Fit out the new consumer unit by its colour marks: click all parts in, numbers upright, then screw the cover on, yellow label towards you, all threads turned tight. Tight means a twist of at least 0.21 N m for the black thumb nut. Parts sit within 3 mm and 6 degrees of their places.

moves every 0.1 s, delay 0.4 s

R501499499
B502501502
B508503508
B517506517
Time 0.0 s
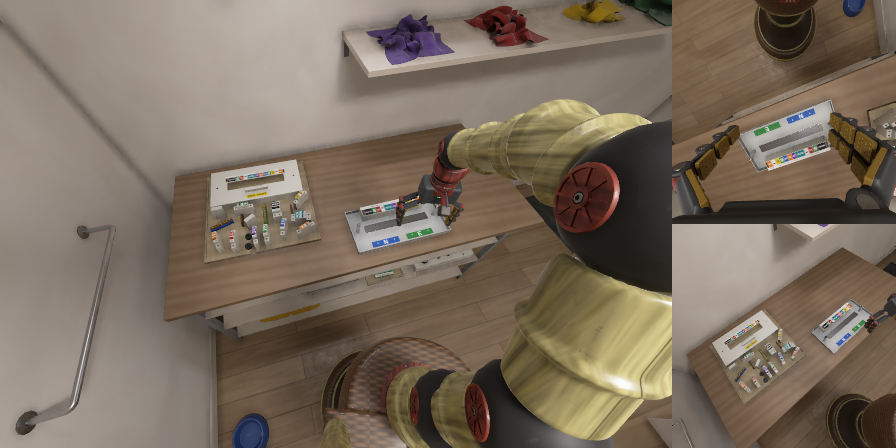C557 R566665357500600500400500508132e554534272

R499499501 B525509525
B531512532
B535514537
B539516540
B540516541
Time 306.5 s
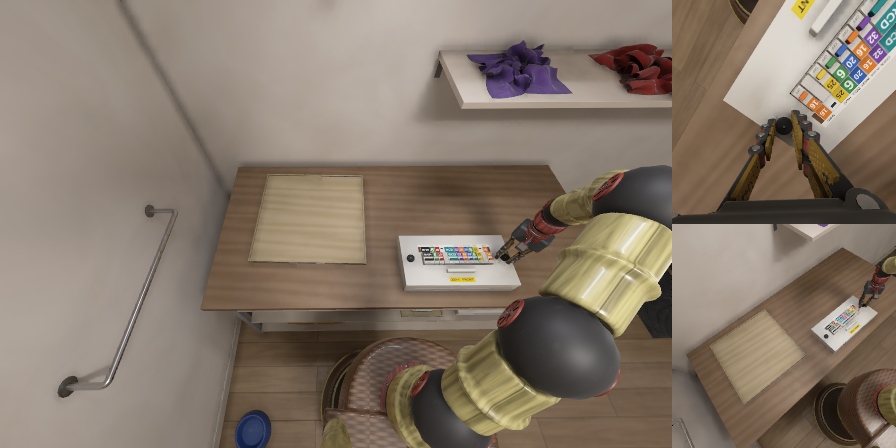C557 R654716352500600500453500588024e604570298

R500500496500565500500
R500500496500565500500
R500500495500565500500
R500500495500564500500
R499500495500565500500
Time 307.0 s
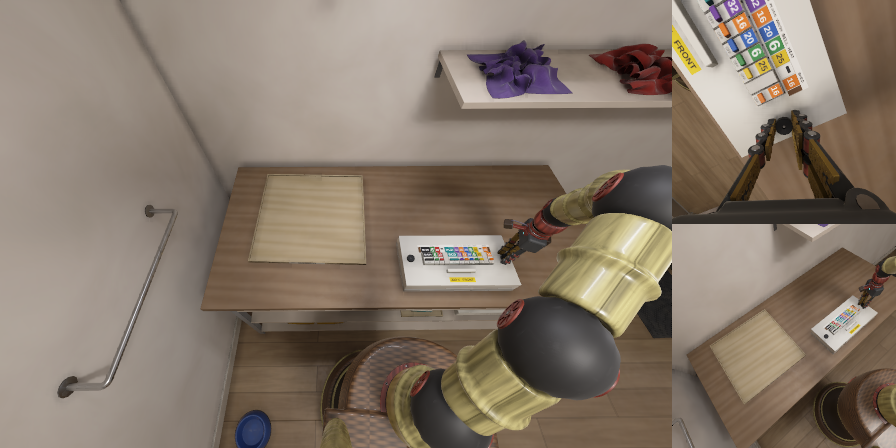C557 R654716352500600500549500587024e603570298

R499500495500565500500
R499501495500562500500
R499501495500541500500
R499501495500518500500
hold
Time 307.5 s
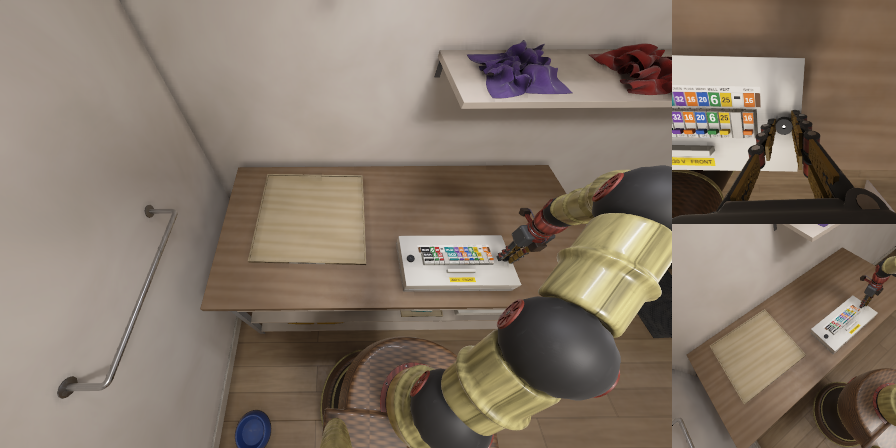C557 R654716352500600500600500495024e603570298

hold
R499501495500502500510
hold
hold
hold
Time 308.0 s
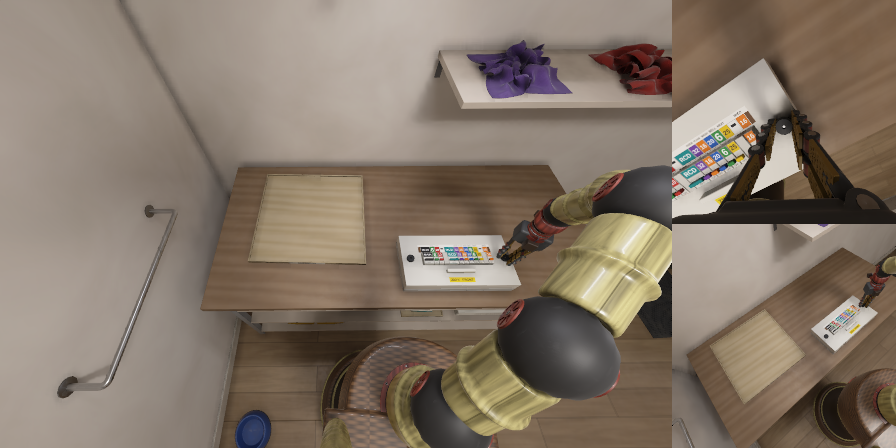C557 R654716352500600500587500451024e603570298

hold
hold
R497500496499496500500
R497501498499476500500
R498501499500454500500
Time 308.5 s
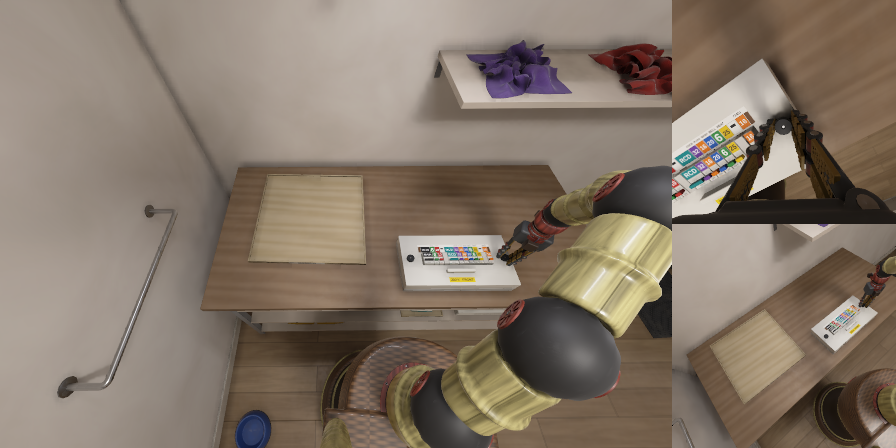C557 R654716352500600501587500451031e603570298

R500501500500441500500
R500501500500438500500
R499501501500438500500
R498501499500438500500
R498501499500438500500
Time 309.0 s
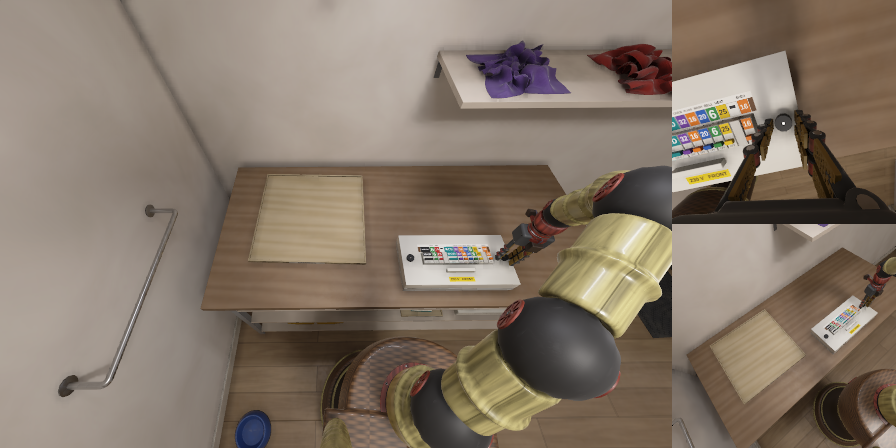C557 R654716352500600500600500491034e603570299

R499501498500438500500
R499501498500438500500
R499501498500438500500
R499501498500438500500
R499501499500438500500
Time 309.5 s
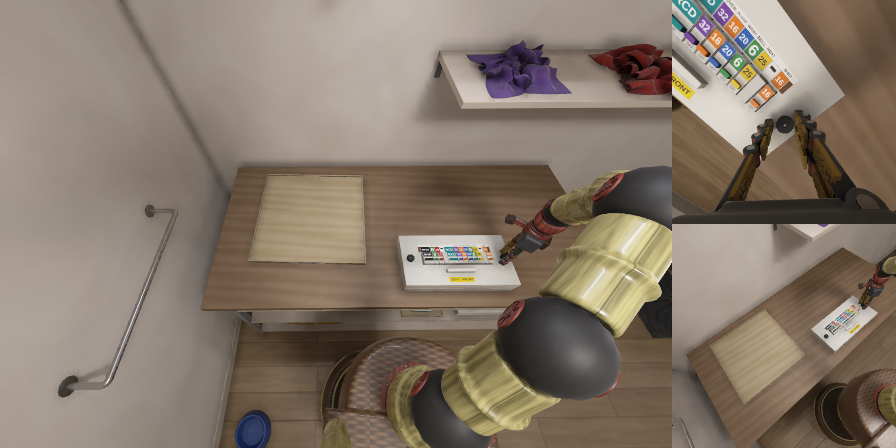C557 R654716352500600500544500590034e603570299

R499501499500438500500
R499501499500438500500
R499501499500438500500
R499501499500442500500
R499501500500462500500
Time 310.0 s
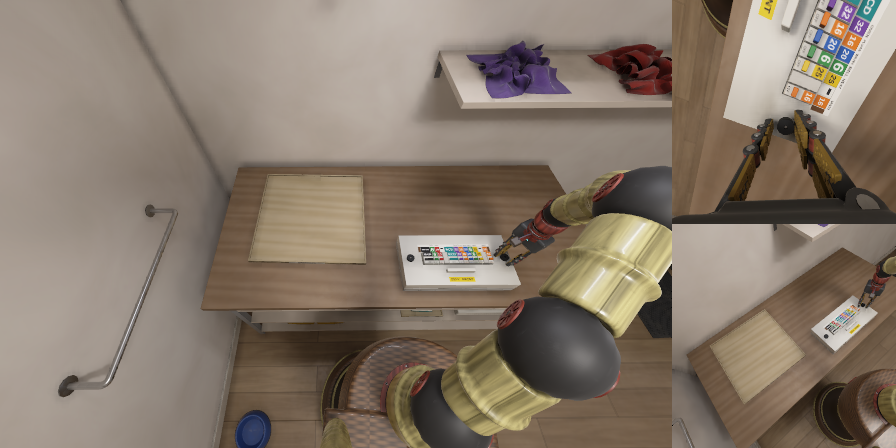C557 R654716352500600500440500580034e604570299

R499501498
hold
hold
R499501499500500500490
R499501499500500500490
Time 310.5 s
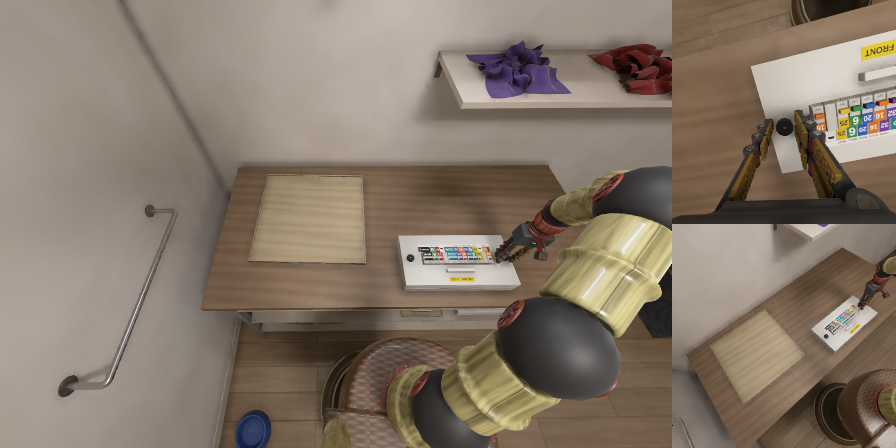C557 R654716352500600500401500515034e603570299

R499501499500500500490
hold
R498501499500501500482
hold
hold
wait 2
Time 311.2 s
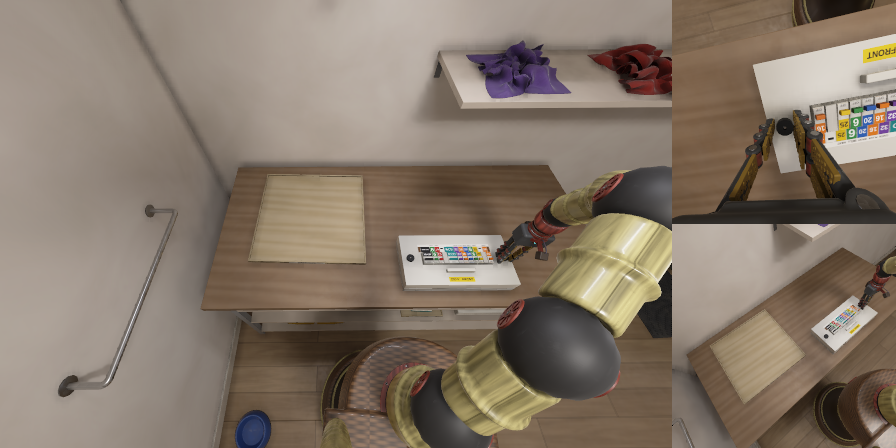C557 R654716352500600500401500515027e603570299

hold
R499500498500513500500
R499500499500535500500
R500501499500553500500
R500501499500560500500
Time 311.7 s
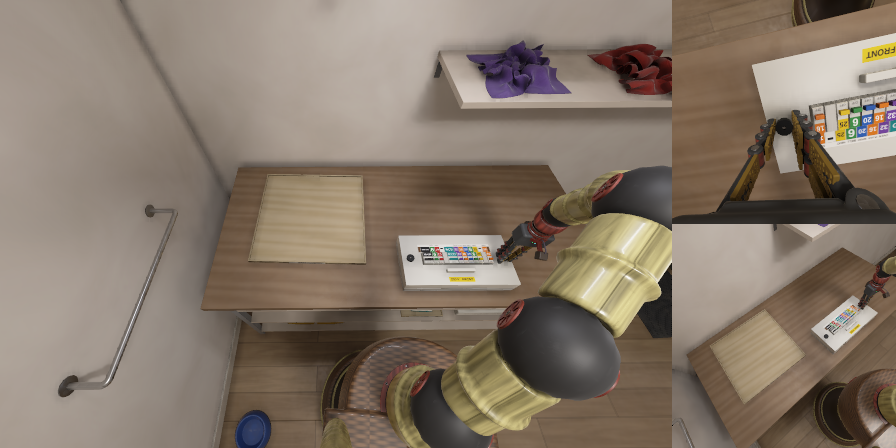C557 R654716352500600500401500515025e603570299

R500501498500561500500
R501501498500562500500
R501501498500562500500
R501501497500561500500
R501501497500561500500
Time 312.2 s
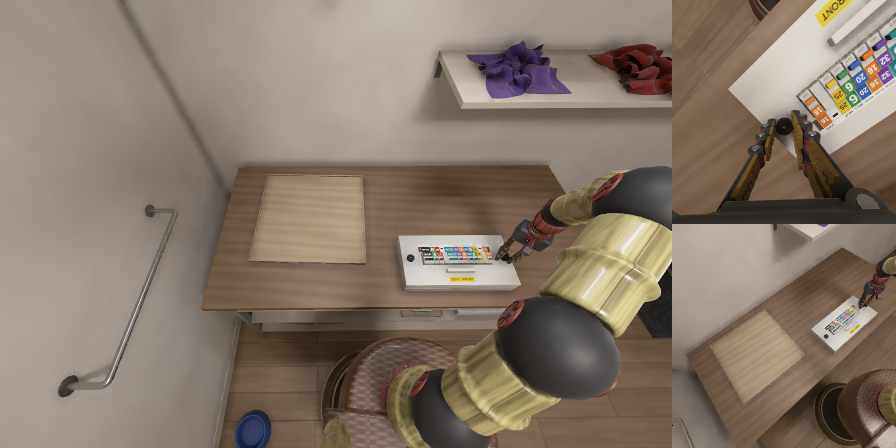C557 R654716352500600500428500569025e604570299

R501501497500561500500
R501501496500562500500
R501501496499562500500
R501501496499561500500
R501501495499561500500
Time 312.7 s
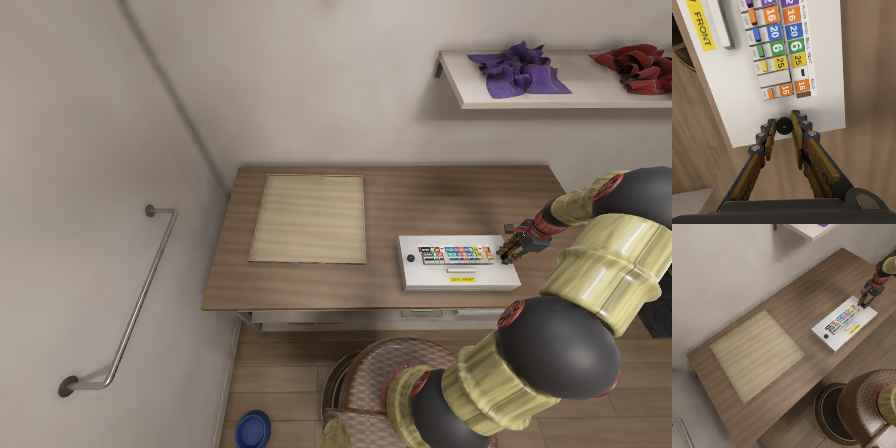C557 R654716352500600500535500594024e604570298

R501501495499549500500
R500501495500527500500
Re506501506
hold
R500501495499503500500
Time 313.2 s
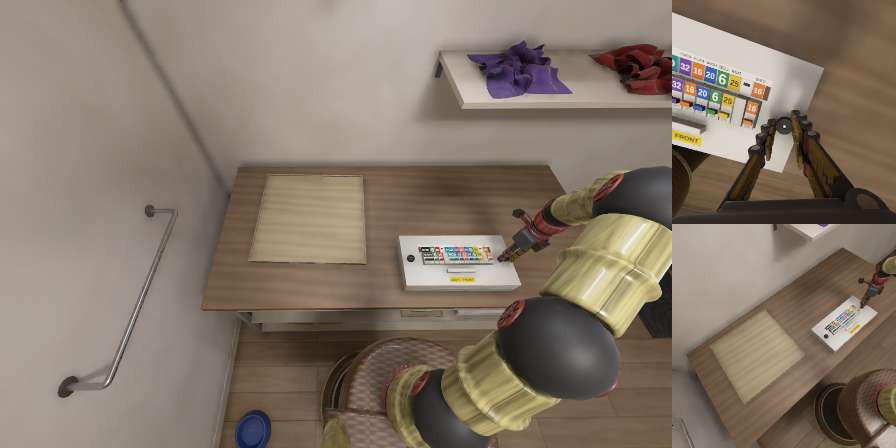C557 R654716352500600500597500526024e604570298

hold
hold
hold
R501501495499502500514
hold
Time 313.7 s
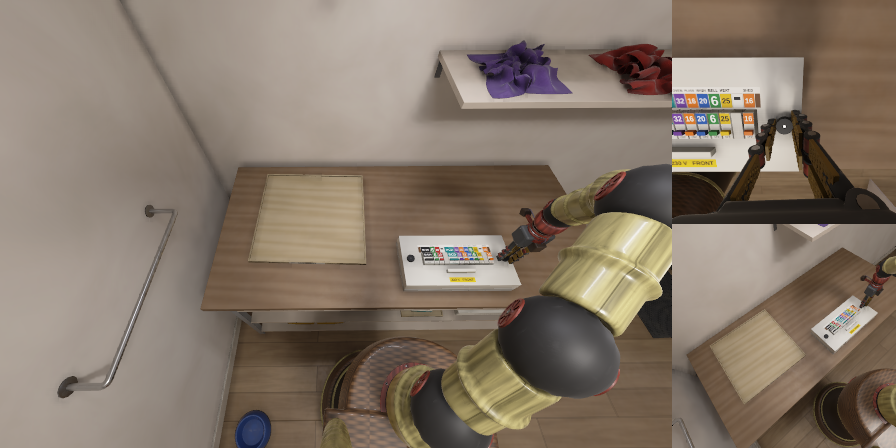C557 R654716352500600501600500504024e604569298

hold
hold
hold
hold
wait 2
R498501498
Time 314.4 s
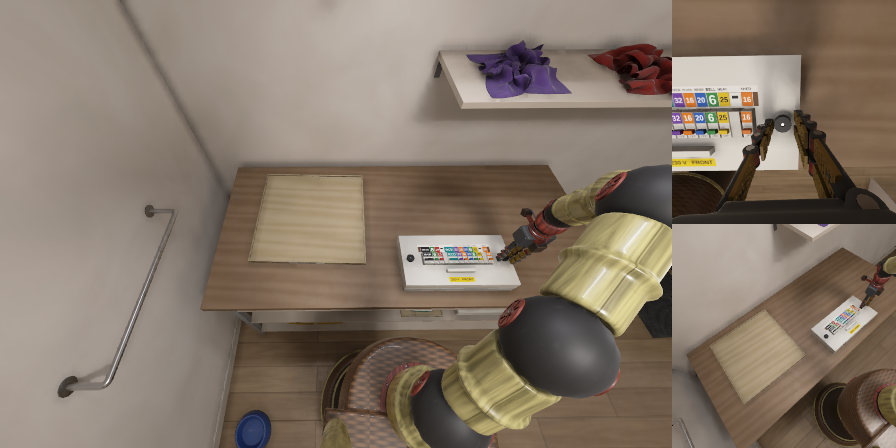C557 R655716351500600500600500503038e604569299

hold
hold
R498494495
R498486490
R499471480
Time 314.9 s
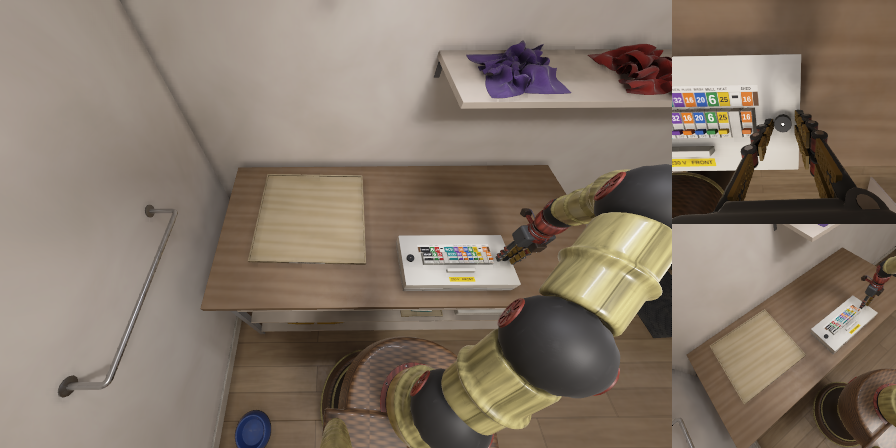C557 R654716351500600500600500503038e604569299

R500459469
R500453456
R499454448
R499462447
R499473452
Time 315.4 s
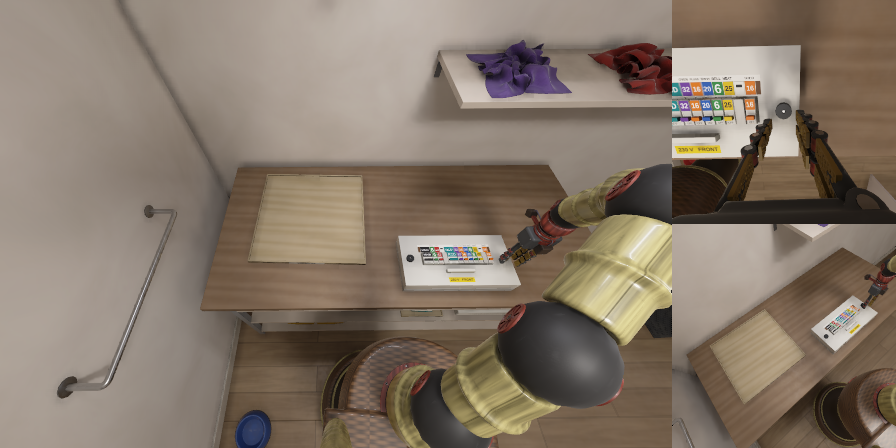C557 R654709345500600500600500503039e601565294

R500486462
R500494474
R500498485
R499498493
hold
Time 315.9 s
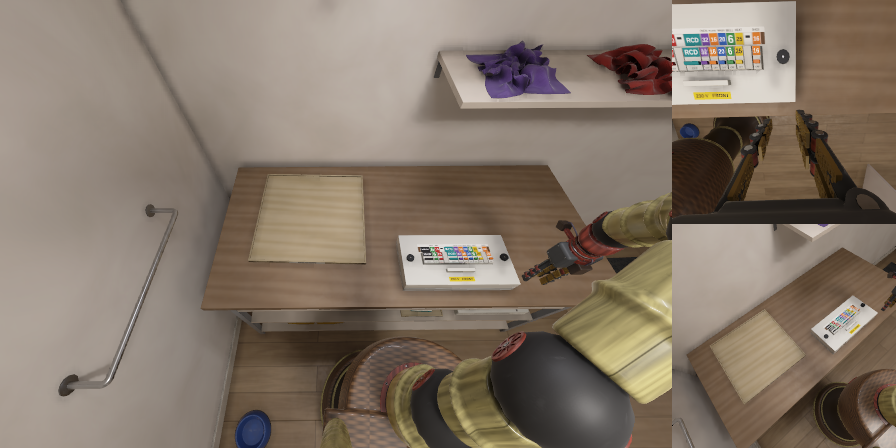C557 R655690321500600501600500503038e593548275

hold
hold
hold
hold
hold
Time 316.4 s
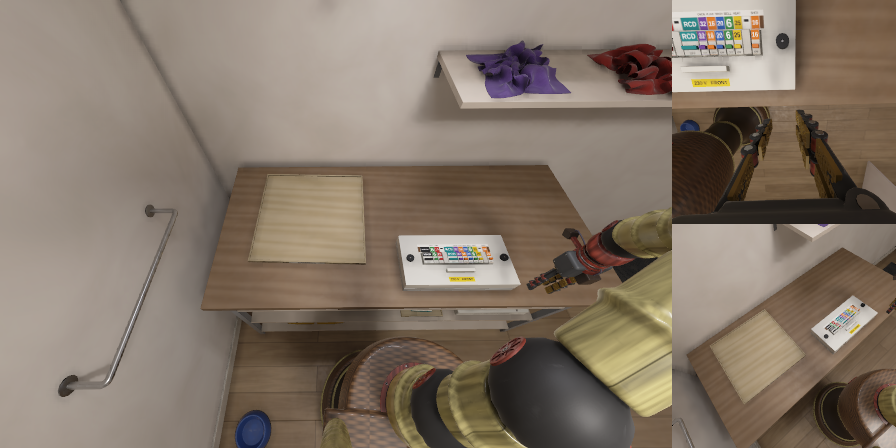C557 R654690317500600500600500503039e592547273

hold
hold
hold
hold
hold
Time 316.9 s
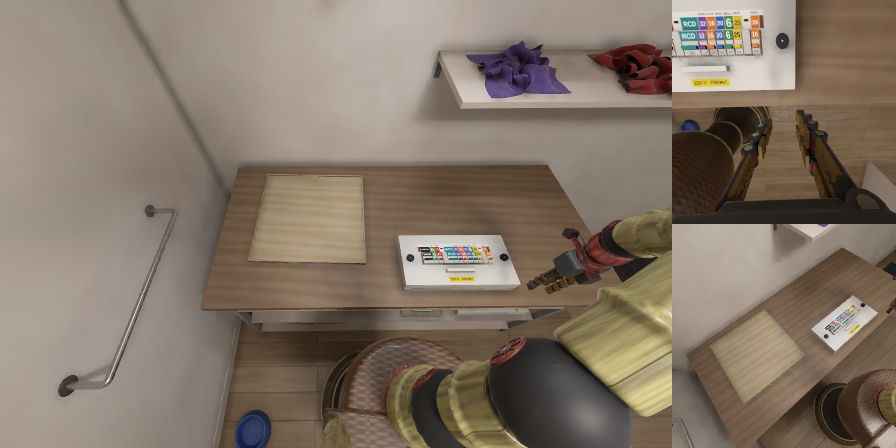C557 R654690317500600500600500503038e592547273

done
